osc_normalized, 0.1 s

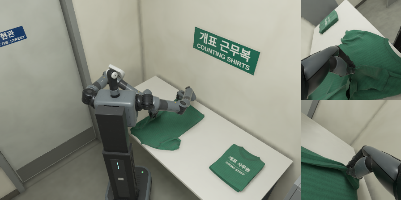R 607 -447 68, 31 26 -91, 74 54 40, 0, tips 17 35 124, 24 51 125, 6 51 126, -13 47 121. L 270 -220 134, 13 20 -97, 54 81 24, 0, tips 15 -38 125, 24 -52 125, 6 -51 124, -13 -48 121. Base. Camera -1264 -433 1668, 75 10 -65, 11 -99 -4

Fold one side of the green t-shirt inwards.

[-0.014, -0.019, -0.026, 0.024, -0.047, 0.001, 1.00, 0.000, 0.000, 0.000, 0.000, 0.000, 0.000, 0.000, 0.000, 0.000, 0.000, 0.000, 0.000, -0.038, -0.040, -0.070, 0.029, -0.008, 0.000, 1.00, 0.000, 0.000, 0.000, 0.000, 0.000, 0.000, 0.000, 0.000, 0.000, 0.000, 0.000, 0.000, 0.000, 0.000, 0.000]
